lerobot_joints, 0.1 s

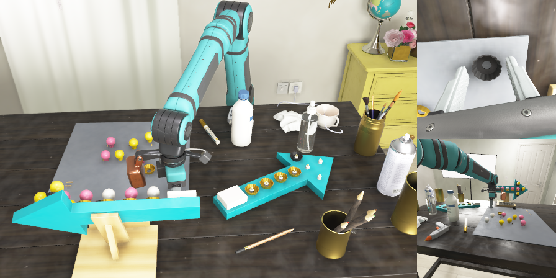R joints -1 15 87 0 77 60, 808 8 29, 0 0 -100, 86 51 0, 51. Camera 1551 369 834, -75 -27 -60, -33 94 0
{"j1.pos": -0.7, "j2.pos": 15.0, "j3.pos": 87.4, "j4.pos": -0.1, "j5.pos": 77.2, "j6.pos": 60.3, "grip.pos": 46}

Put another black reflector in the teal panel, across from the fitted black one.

{"j1.pos": -0.6, "j2.pos": 15.1, "j3.pos": 87.7, "j4.pos": -0.1, "j5.pos": 76.8, "j6.pos": 60.3, "grip.pos": 46}
